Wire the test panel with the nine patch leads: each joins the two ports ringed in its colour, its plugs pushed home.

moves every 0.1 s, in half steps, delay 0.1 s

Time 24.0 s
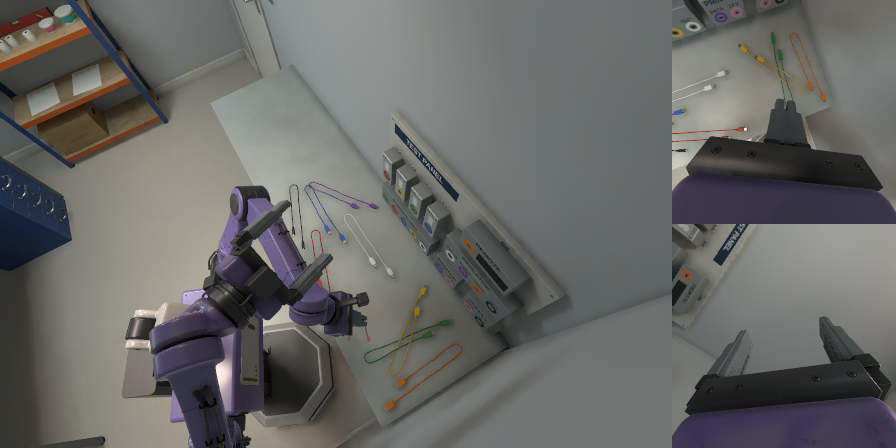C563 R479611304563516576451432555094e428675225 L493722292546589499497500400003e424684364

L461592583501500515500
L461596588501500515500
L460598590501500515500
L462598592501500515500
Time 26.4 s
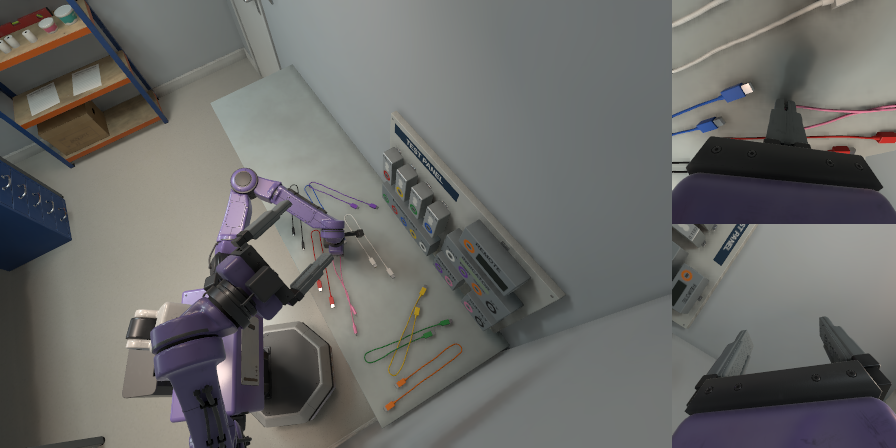C563 R479611304563516576451432555094e428675225 L471803371501600500497500400003e398731410

hold
L502500499500500500527
hold
L500500500
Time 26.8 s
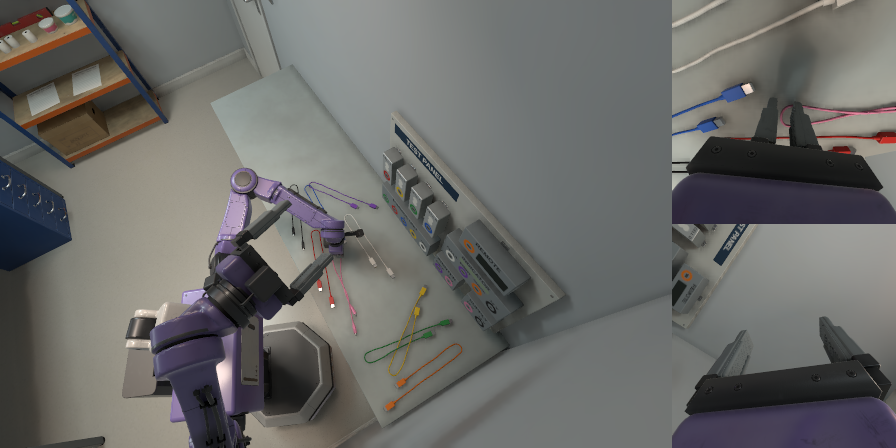C563 R479611304563516576451432555094e428675225 L471803371501600500497500400030e398731410

hold
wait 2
L499496498
L499482498
L500462500
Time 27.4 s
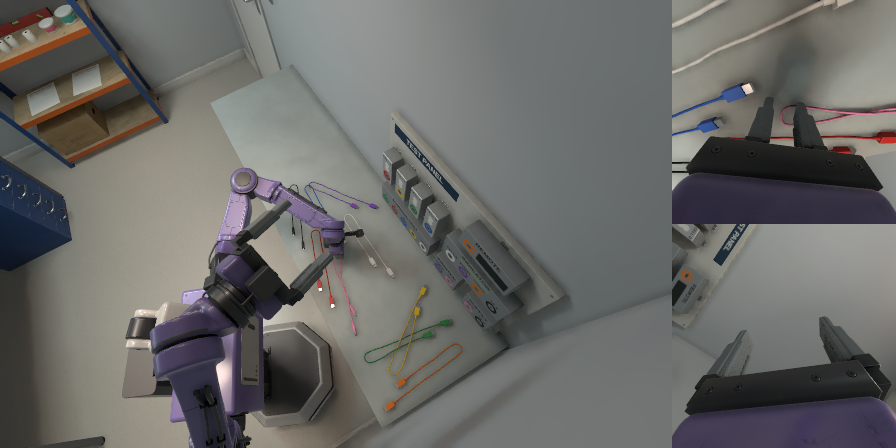C563 R479611305563516576451432555094e428675225 L471803372501600500498500400030e398731410

L500438500
L500422500501500502520
L499416498
L500422500
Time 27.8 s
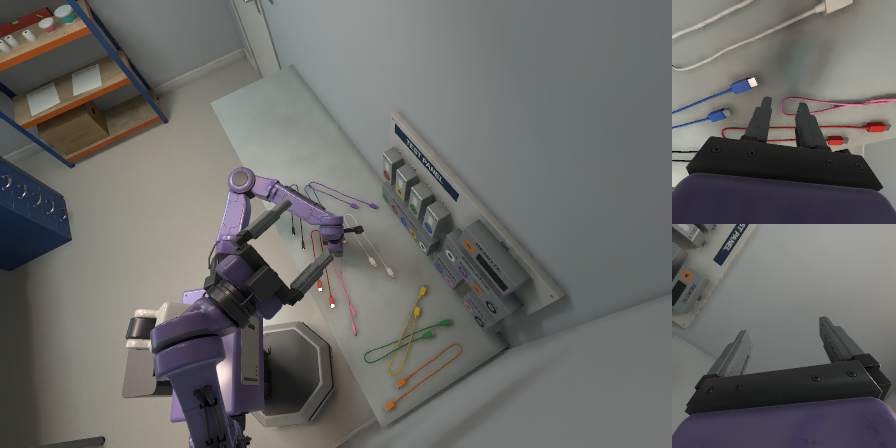C563 R479611305563516576451432555094e428675225 L471794371501600500497500400050e397730410

L500448500
L500474500
hold
hold
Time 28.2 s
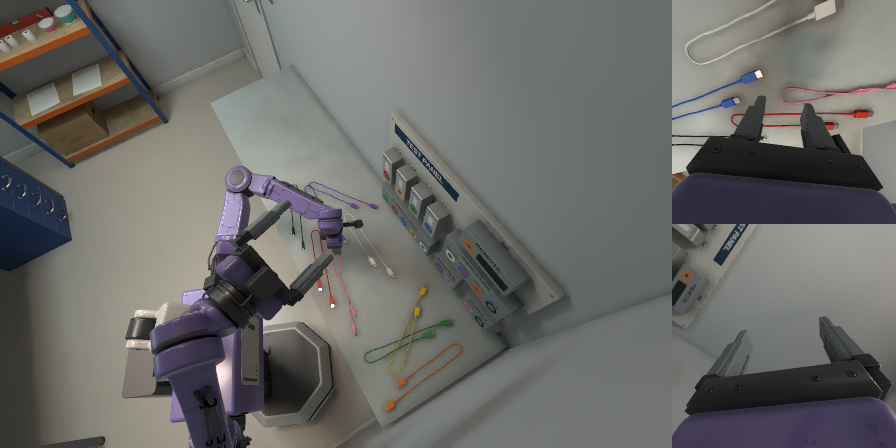C563 R479611304563516576451432555094e428675225 L471784371500600500498500400050e396727410

L500500500
L502500499499502498500
L510498499499510492500
L520498497498522488500
L543498496500538494500
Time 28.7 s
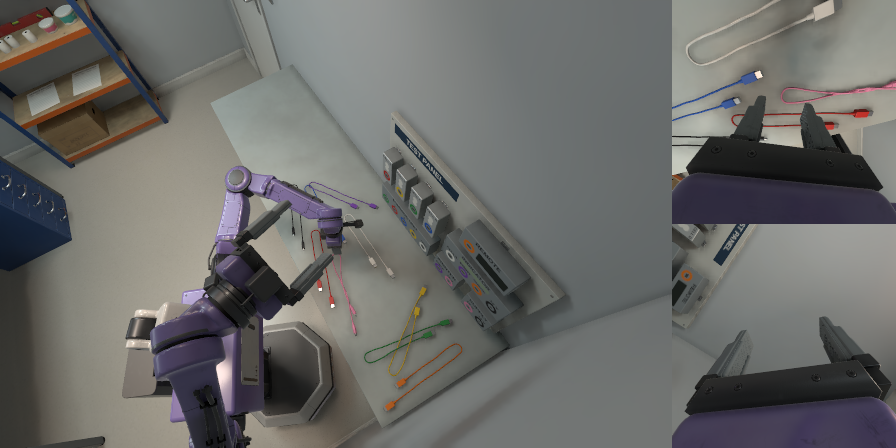C563 R479611304563516576451432555094e428675225 L472784371501600500496500400050e396727410

L563500493500552500500
L585500489500564500500
L598504483495568491500
L597506481486562473500
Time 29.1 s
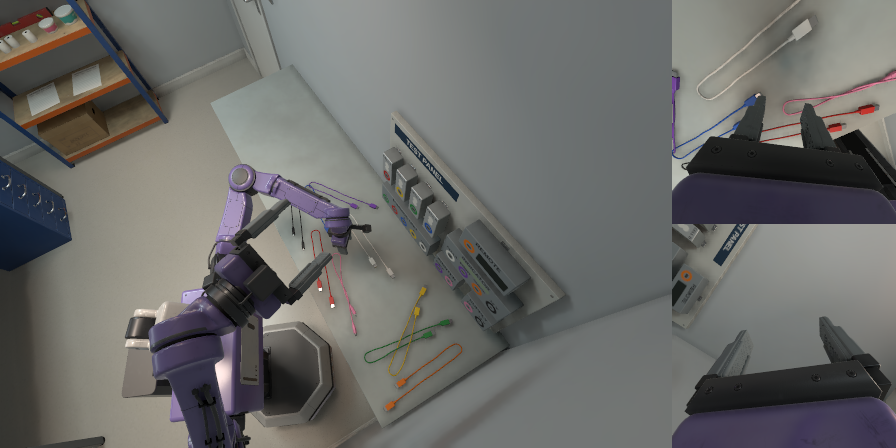C563 R479611305563516576451433555094e428675225 L481784371503600499469500405050e404720407

L588506480474554456500
L574506481464542447500
L565504479455536444500
L558506478450532443500
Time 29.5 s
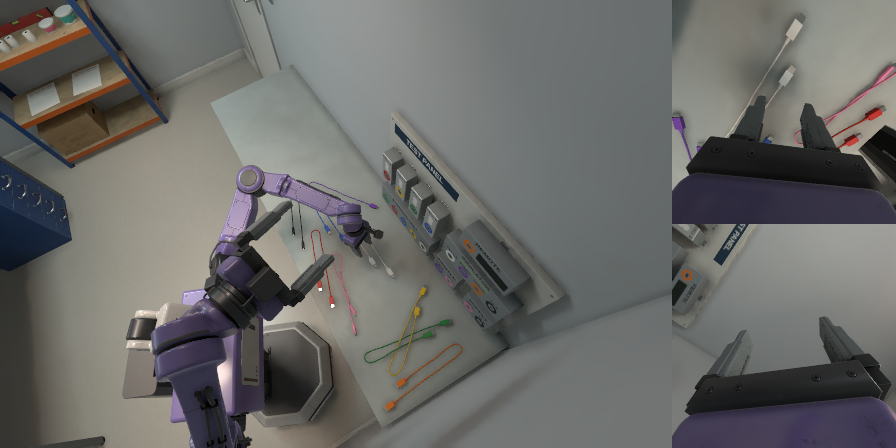C563 R479611304563516576451432555094e428675225 L496785367520597484439499421050e408723406

L555506476447530446500
L551508476447530451500
L548510479448528455500
L540516482455526463500
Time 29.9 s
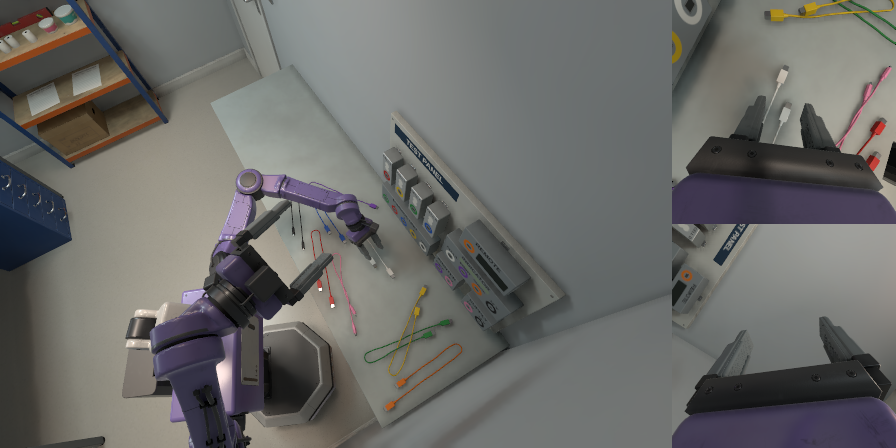C563 R479611304563516576451432555094e428675225 L506786362540577451424499435050e403733410

L535520484462522469500
L526524484471518478500
L518526485480514486500
L509518490488508491500
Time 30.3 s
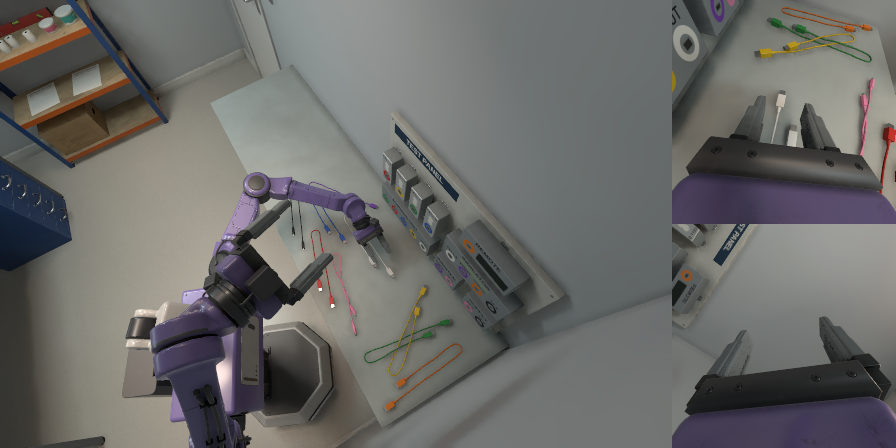C563 R479611305563516576451432555094e428675225 L512790359544555429415500447050e407738409

L502510495
hold
hold
hold
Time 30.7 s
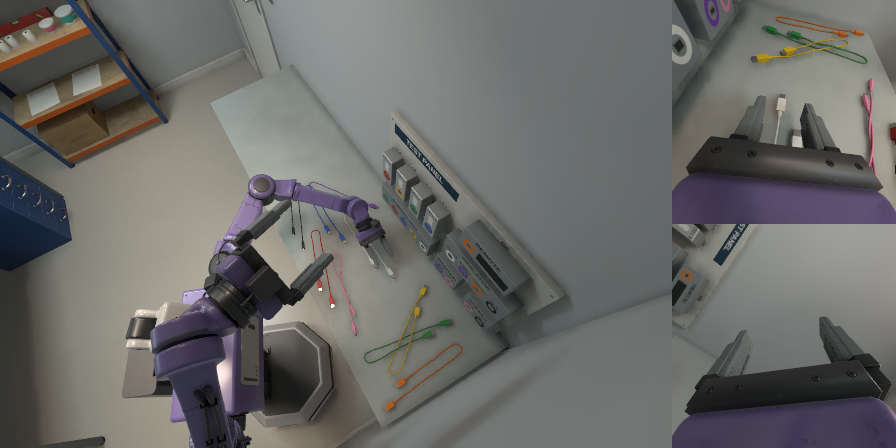C563 R479611305563516576451432555094e428675225 L513792358544550425413500450050e410739408

L509514484501500502478
L517530469
L523546458
L524552460e540522488
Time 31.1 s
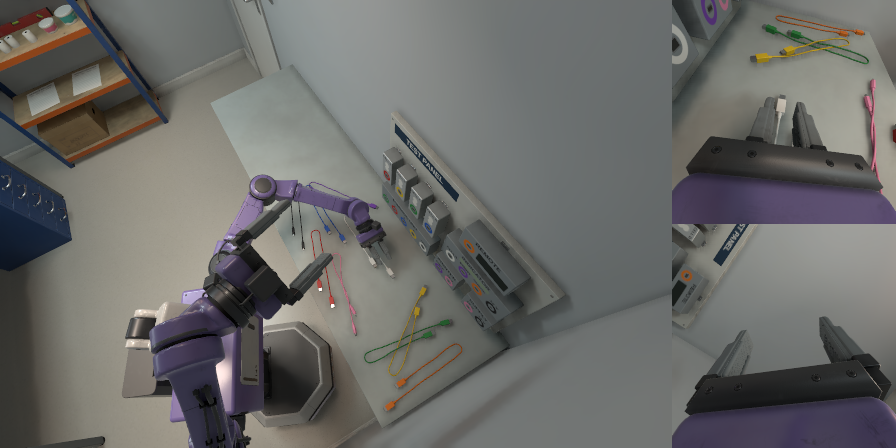C563 R479611305563516576451432555094e428675225 L514794356543550425413500450028e412740408

L517550471e530528488
L509542484500500500500e518528492
L504526494e511516496
Le501510497
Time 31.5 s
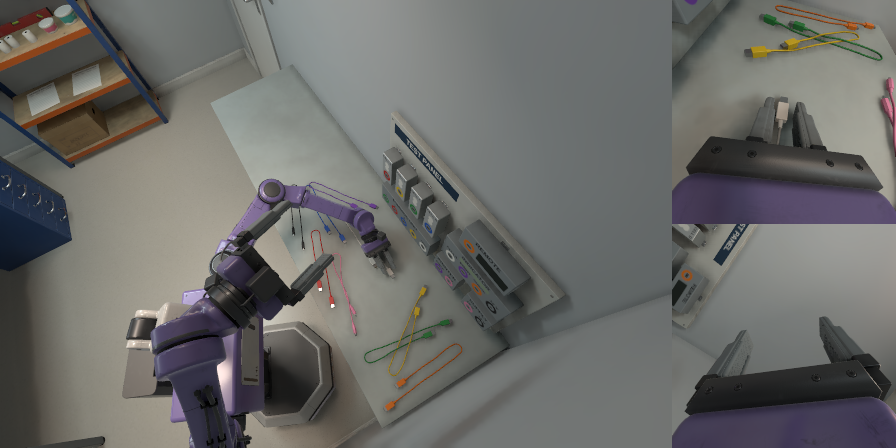C563 R479611304563516576451432555094e427675226 L518802350543550425413499450028e417744406

hold
L499504498500500500472
hold
hold
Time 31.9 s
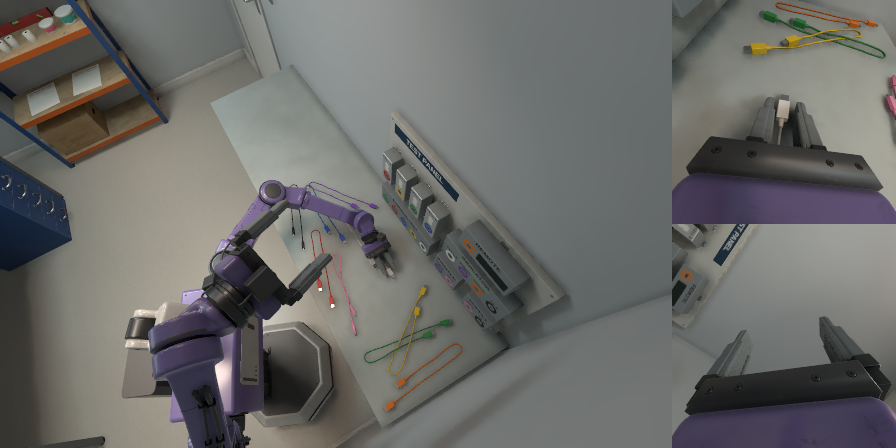C563 R478610304563516576451432555094e428675225 L518803350543550425413500450028e418745406

hold
hold
hold
L499480498
L499454498501498502500
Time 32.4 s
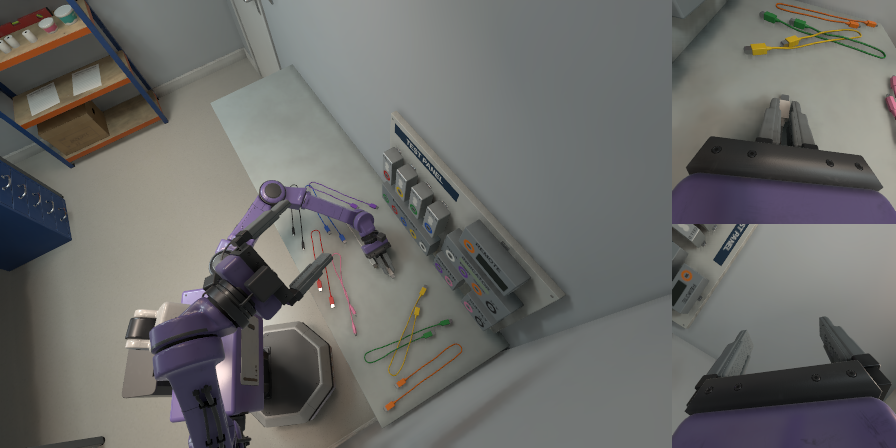C563 R479611304563516576451432555094e428675225 L518803350543550425413500450015e417745406

L501416497500486500500
L501392497500474500500
L502376495500458500500
L504370494500448500500
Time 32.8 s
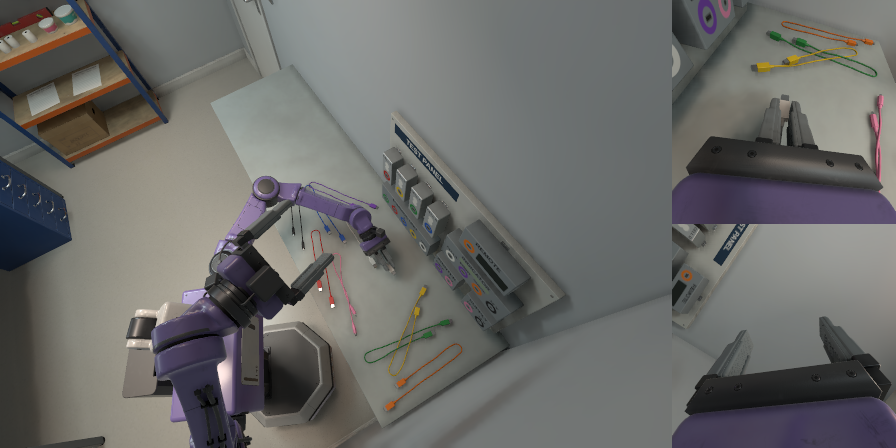C563 R479611305563516576451432555094e428675225 L518790350550550429419500442015e413741407

L506386494500444500500
L507406495500446500500e470436498
L508426497498448501500e480430492
L509442501498450501500e490434489
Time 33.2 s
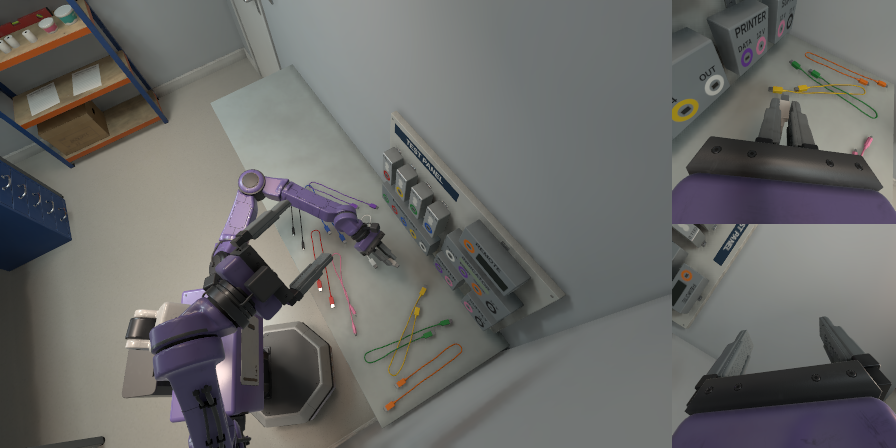C563 R479611304563516576451433555094e428675225 L519772349569551449441500420015e405732409

L510458503498450501500e500448487
L510468503500450500500e509464488
L513482506499442498500
L517494511499434498500
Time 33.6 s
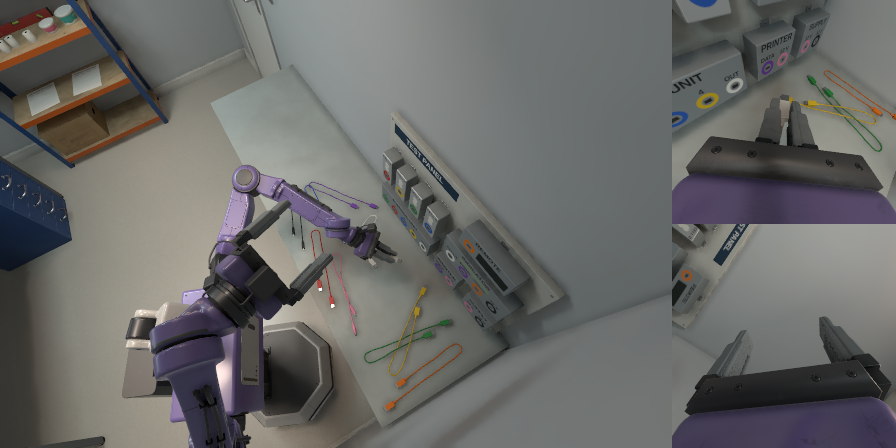C563 R479611304563516576451432555094e427675225 L520765349581552471466500406015e404723407

L524516515499426498500
L529534517499424498500
L535552522501426497500
L541564526501430497500
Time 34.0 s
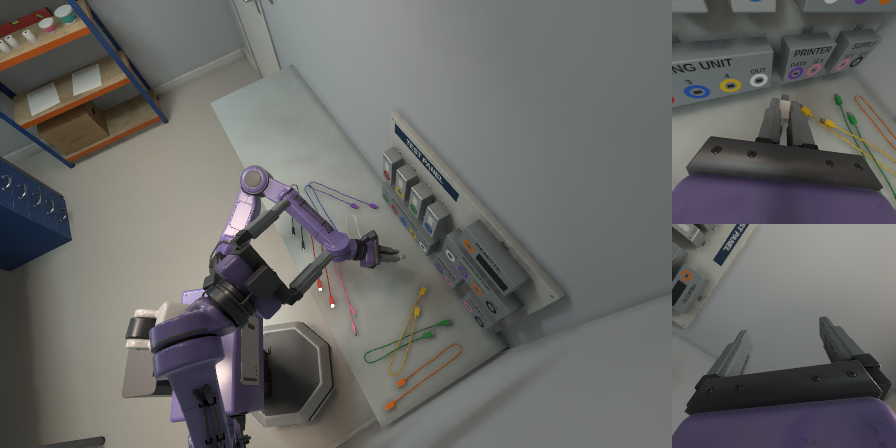C563 R479611305563516576451432555094e427675225 L524768352586551506507500400015e414718402

L546568528501438497500
L549564532499450498500
L544550529500464500500
L536536525500476500500
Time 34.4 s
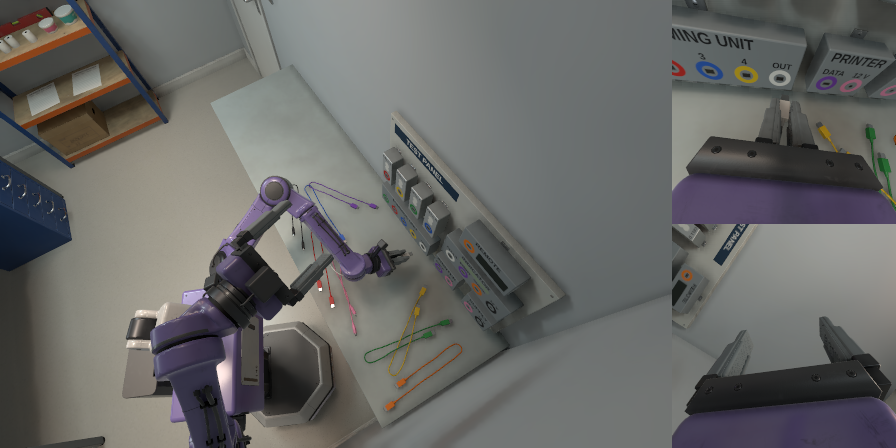C563 R479611304563516576451432555094e427675225 L532779357579550535541500409015e431715390

L523520517
L512510511500494500500
hold
L501500502
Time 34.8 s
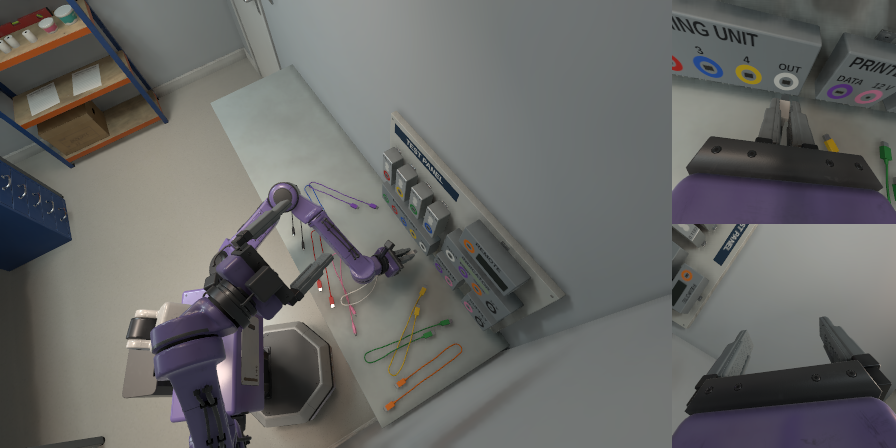C563 R479611304563516576451432555094e427675225 L536782360576550541548500412015e437717386

hold
hold
hold
L510498505
L518498509502500499500
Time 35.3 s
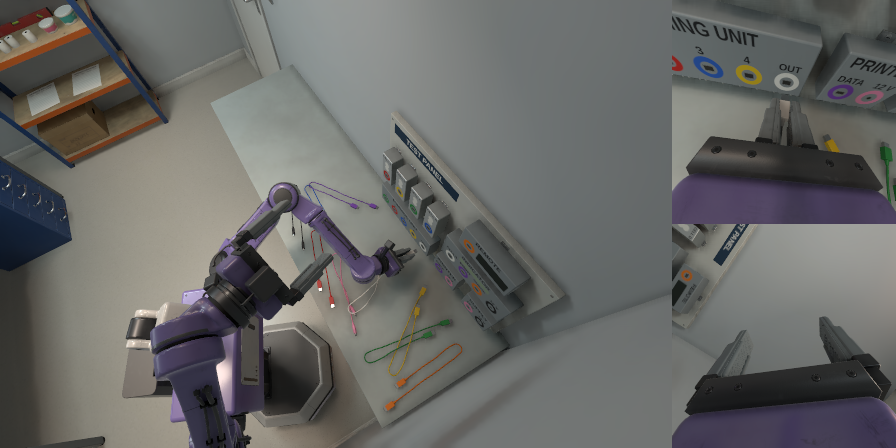C563 R479611304563516576451432555094e427675225 L536782360576550541548500412015e438717386

L525498512501500497500
L523498511501500497500
L520498510
L516498509
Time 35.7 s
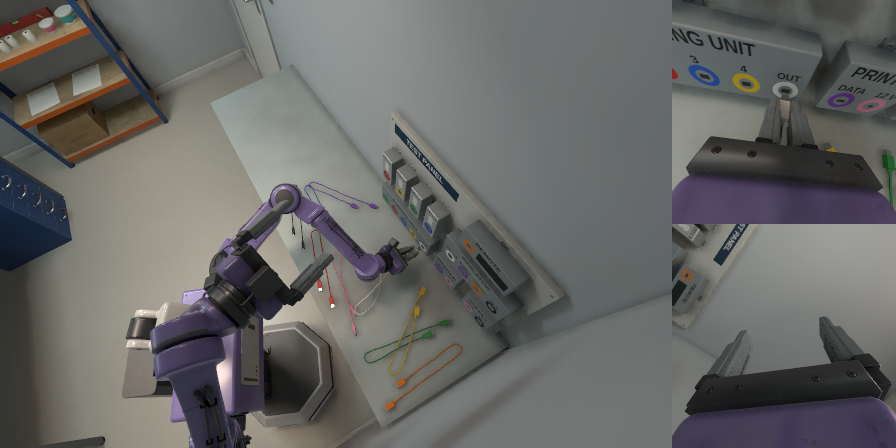C563 R479611304563516576451432555094e427675225 L540782362576549542548500412015e439718385

L513500506
L513500506
L510500505
L510498503
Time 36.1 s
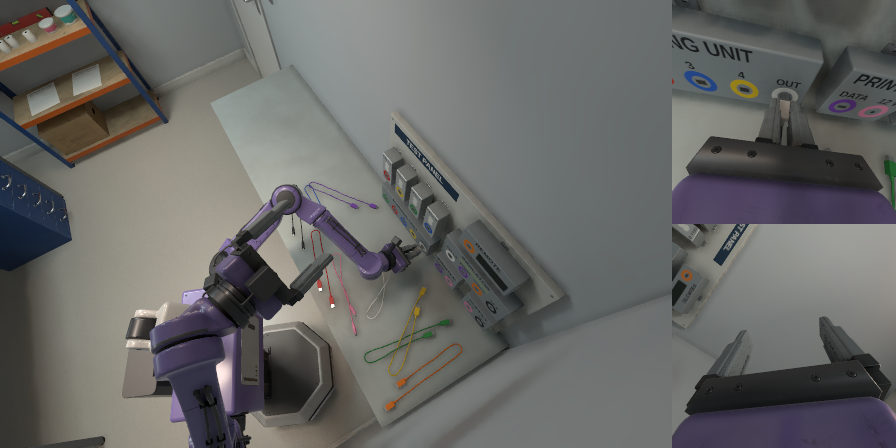C563 R479611304563516576451432555094e427675225 L542782363576549542548500412015e439719385

hold
L508498504
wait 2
L512498504
L516498509
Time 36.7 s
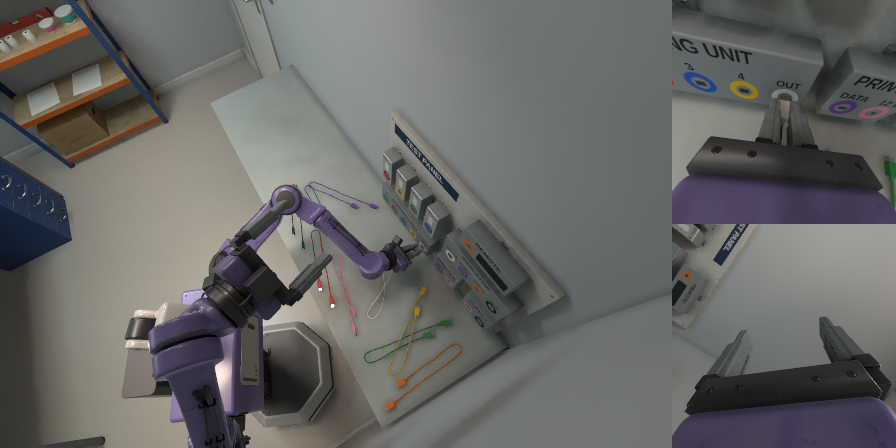C563 R478611304563516576451432555094e427675225 L543782363576550542548500412015e440719385

L520500510
L520498510
L521500512
L523500511
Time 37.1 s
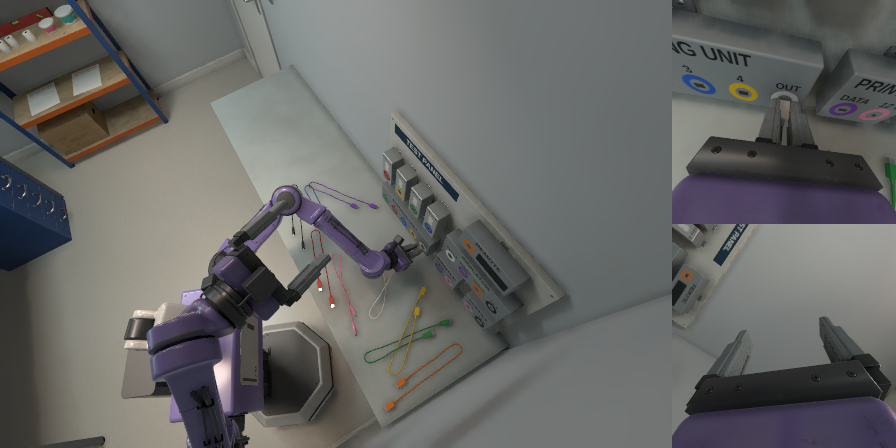C563 R478610304563516576450433555094e427675225 L544782364576550542548500412015e440719384

L523500511
hold
hold
hold
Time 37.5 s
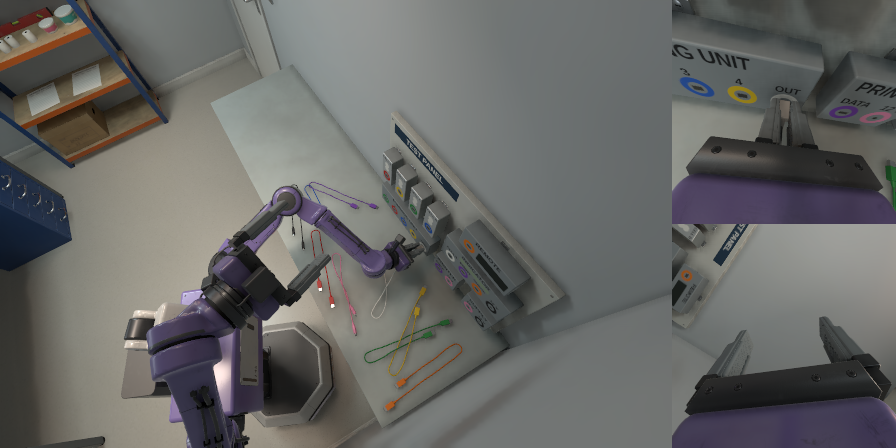C563 R478610304563516576450433555094e427675225 L545782364576550542548500412015e440720384

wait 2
L511500507
L508500504
L503498501
L499498498
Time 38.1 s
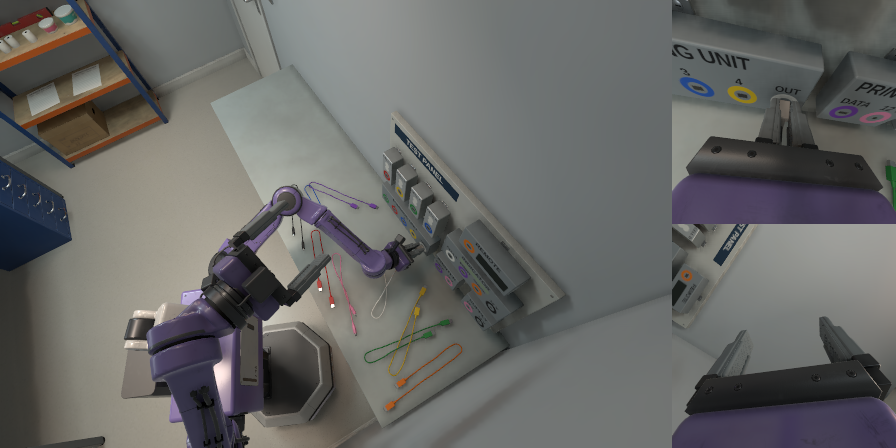C563 R478610304563516576450433555094e427675225 L545782364576550542548500412015e440720384

L497498497
hold
L497498497
hold
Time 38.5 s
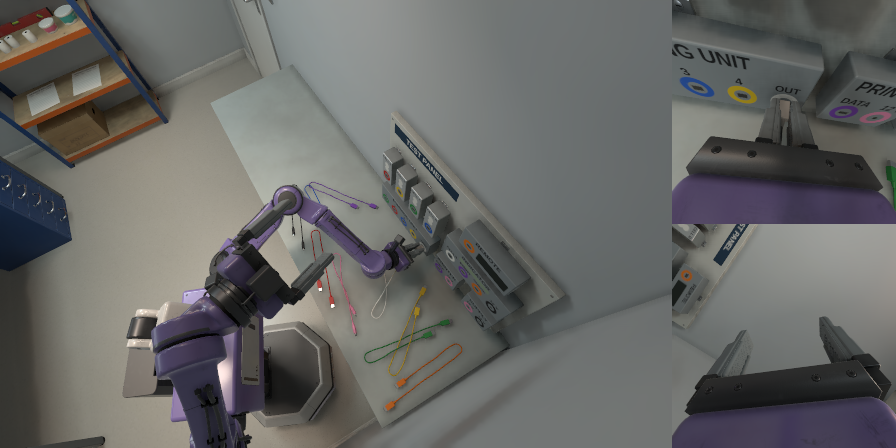C563 R479611305563516576451432555094e427675225 L545782364576549542548500412015e440719384

hold
L499498498
hold
hold
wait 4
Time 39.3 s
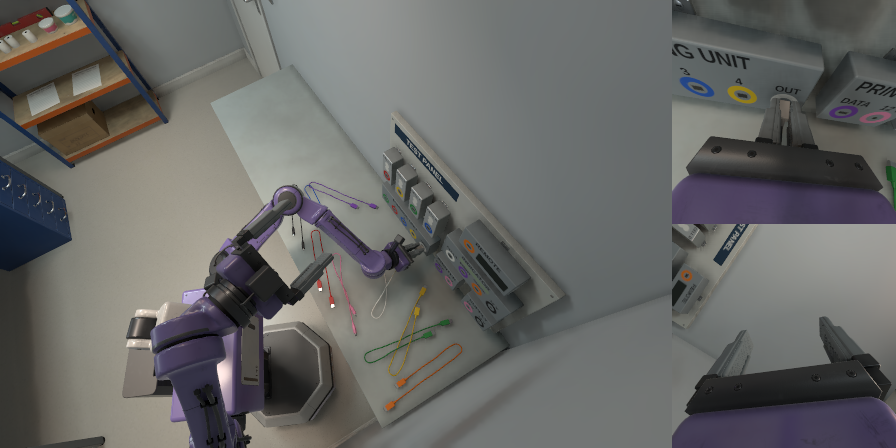C563 R479611305563516576451432555094e427675225 L545782364576549542548500412015e440719384

hold
L500500500500500500518
hold
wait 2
L500500500
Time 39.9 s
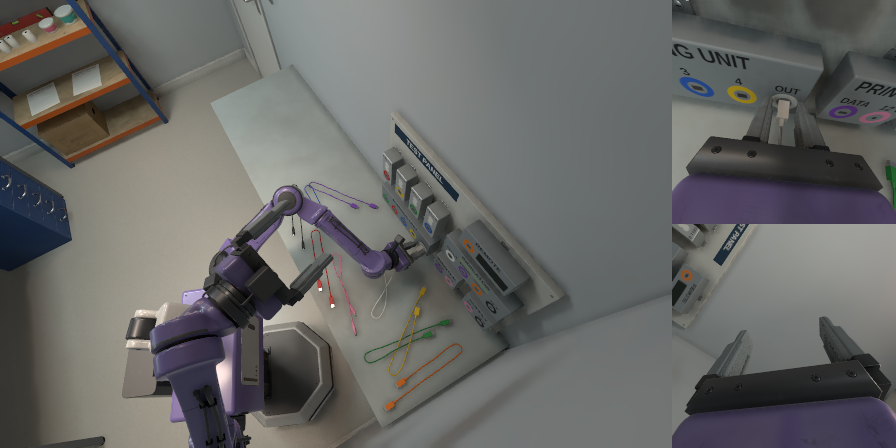C563 R479611304563516576451432555094e427675225 L545782364576549542548500412033e440719384

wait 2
L475492488
L450484473500498500500
L422470458500490500500
L407460448500478500500
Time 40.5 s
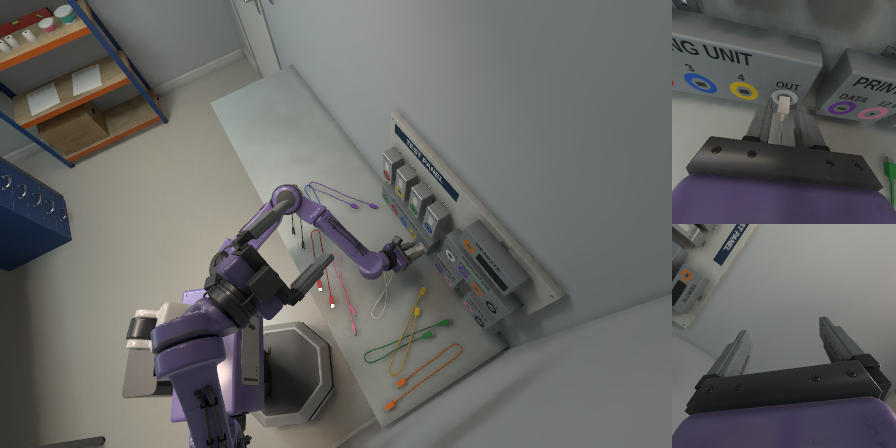C563 R479611305563516576451432555094e427675225 L541781363576549542548500412033e439718385

L408464450500456500500
L418478459501438502517
L434496468501424502500
L445510477501418502500
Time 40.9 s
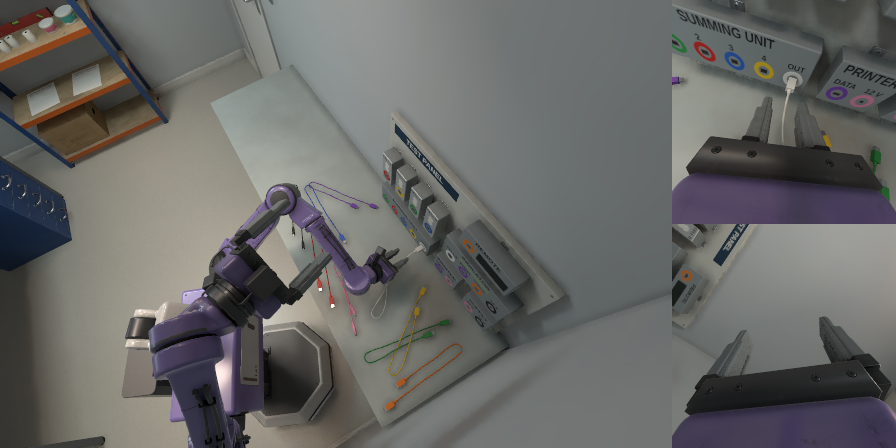C563 R478611305563516576451433555094e427675225 L526775355566549557565499424048e440710378

L453522480500416500500
L457530485498418501500
L462538488498422501500
L468544492498426501500
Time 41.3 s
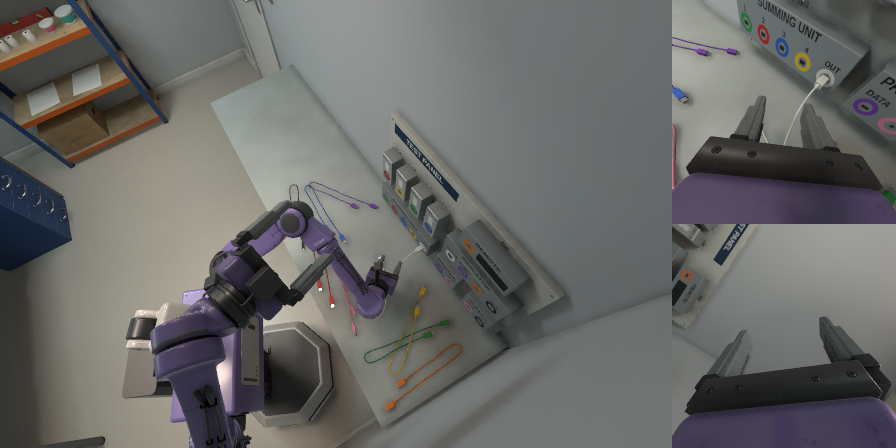C563 R479611304563516576451432555094e427675225 L518778351532549581593500463050e450710360

L476550498500436500500
L482552502500446500500
L486548507500460500500
L488540508500472500500
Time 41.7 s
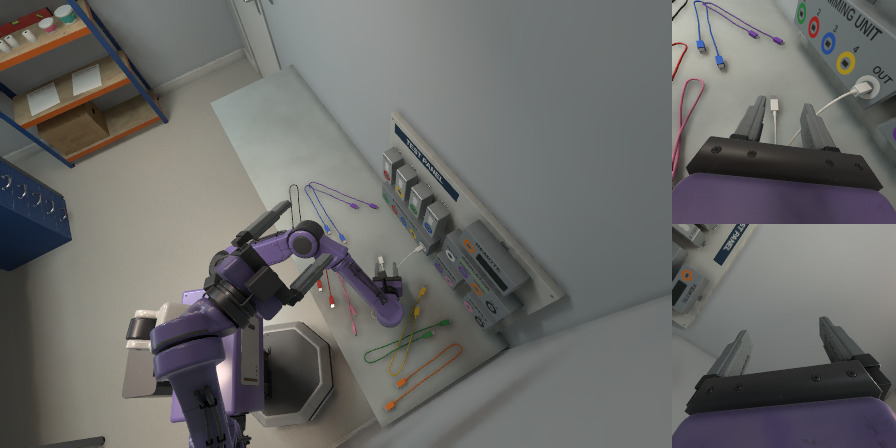C563 R479611304563516576451432555094e427675225 L513786351498550587600500502050e456719349

L494526506
L497512503500494500500
L500504500
L500500500
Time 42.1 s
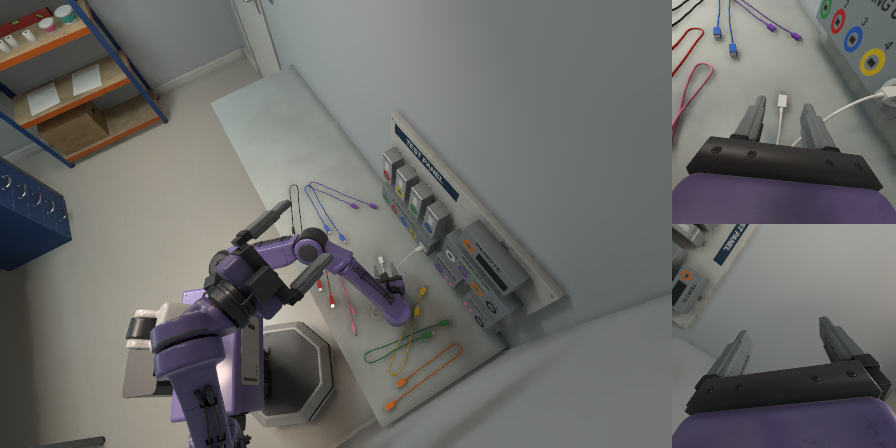C563 R479611305563516576451432555094e427675225 L512792352487550586599500515050e458724346

hold
L499502503500500500479
L497508516
L496518531500498500500
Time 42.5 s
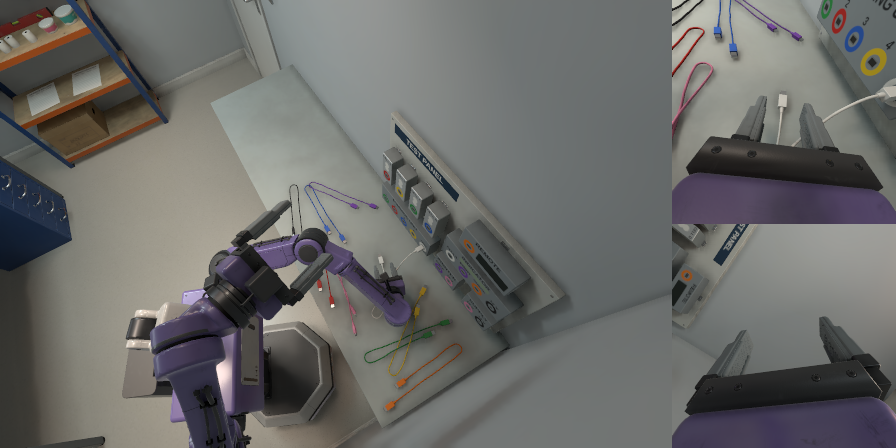C563 R479611304563516576451432555094e427675225 L512792352487550586599500515032e458724346

L494528542
L495536546498496501500
L494540542
L495542535
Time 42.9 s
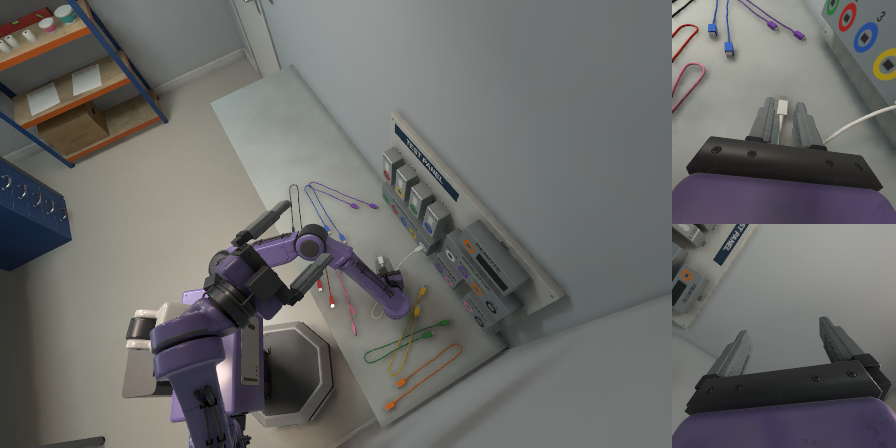C563 R479611304563516576451432555094e427675225 L511797359485550585599500517029e458726351

L495538523500498500500
L496530514
L499518504
hold
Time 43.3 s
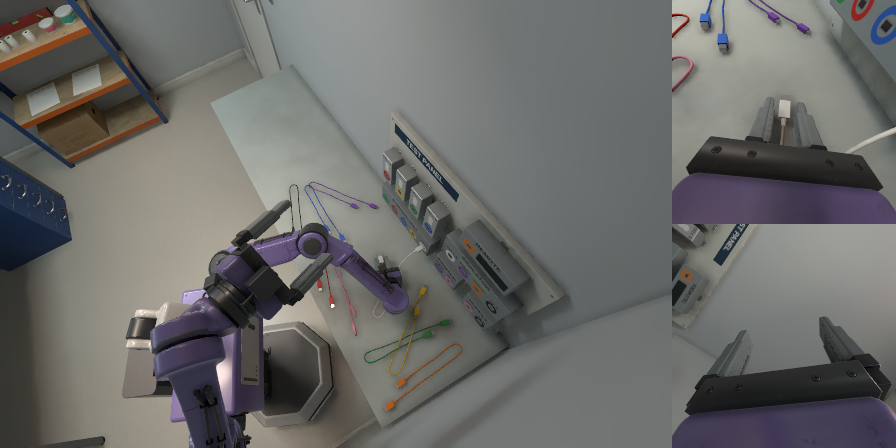C563 R479611304563516576451432555094e427675225 L510803363484550585598500518029e458730354

L500502500
L500502500500500500471
hold
hold
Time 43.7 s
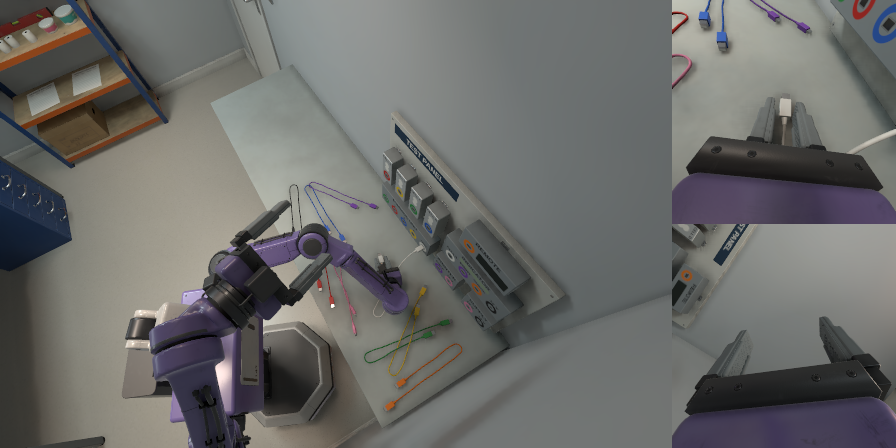C563 R479611304563516576451432555094e427675225 L510803363484550585598500518015e459731354

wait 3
L501480497
L502454495500504500500
L508418487500512500500
L513394476500524500500
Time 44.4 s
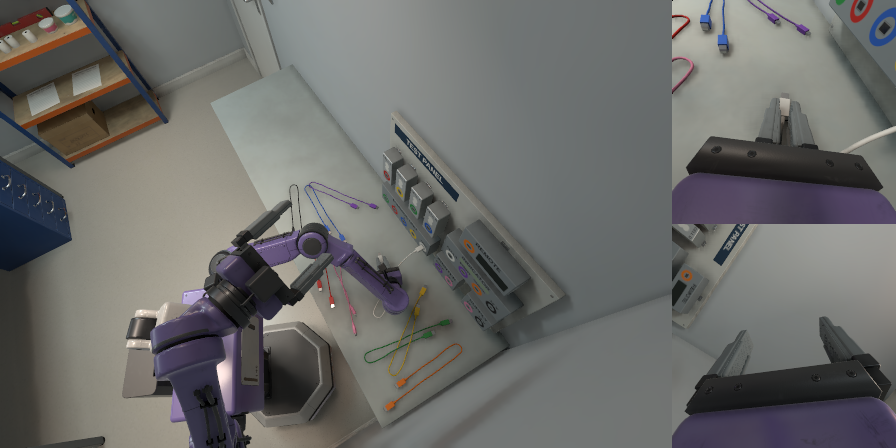C563 R479611305563516576451432555094e427675225 L510801363485550585598500518015e458729354

L521374463500536500500
L530366451500546500500
L539364442500556500500
L545366435500562500500
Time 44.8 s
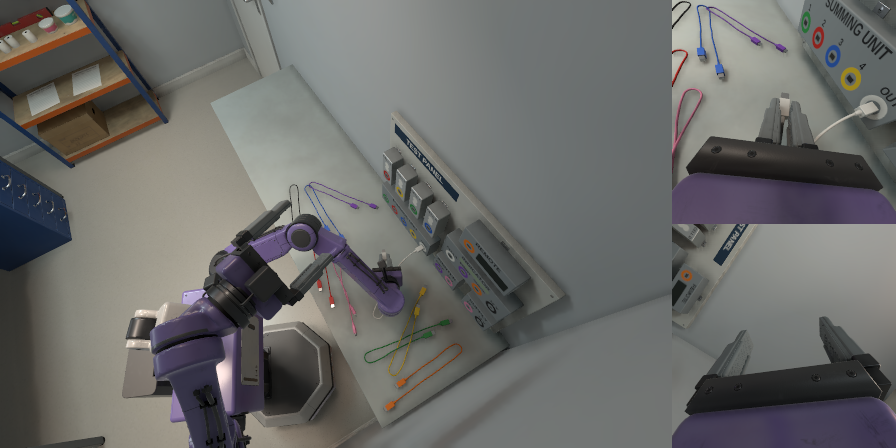C563 R479611304563516576451432555094e427675225 L514781357501551586600500499015e454715354

L554370430500570500500
L559378426502572499500
L569388429502576499500
L574402434502574499500
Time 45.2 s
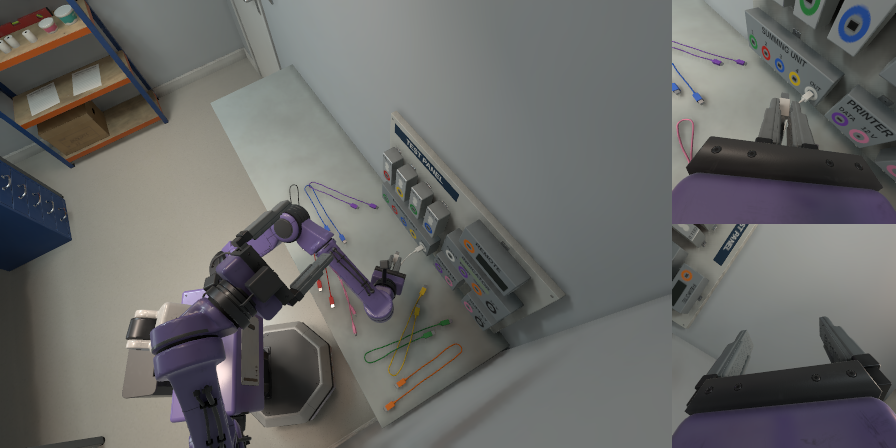C563 R479611304563516576451432555094e427675225 L522759346534551579592500461015e446702356

L583420446499572498500
L587442457499566498500
L587466476499558498500
L582488492500546500500
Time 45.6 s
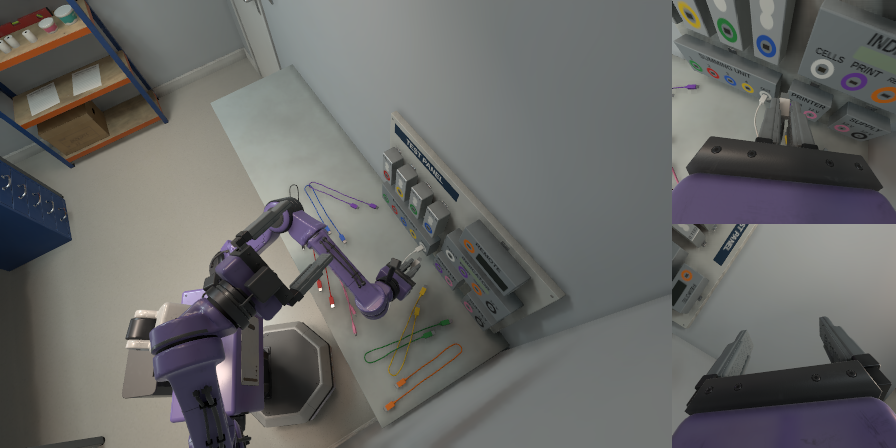C563 R479611304563516576451432555094e427675225 L536744335564550558567500426015e443700362

L568504506500532500500
L551512512498520501500
L529512509
L513506506
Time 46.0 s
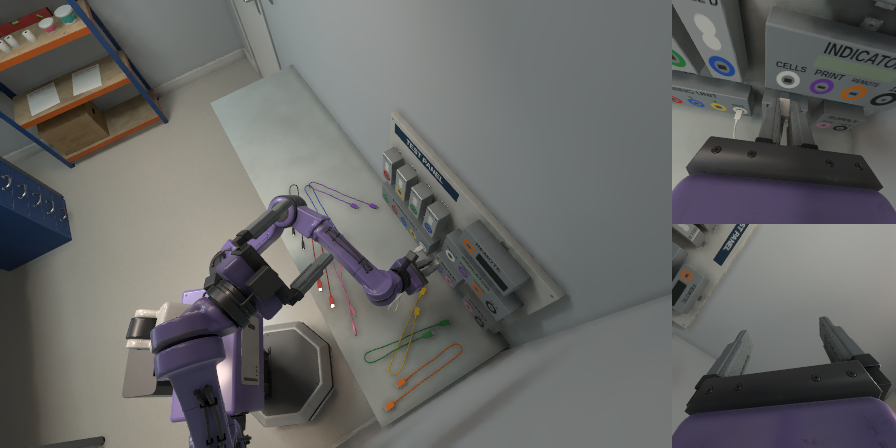C563 R479611305563516576451432555094e427675225 L548743335575550543549501413015e444706367

hold
hold
hold
hold
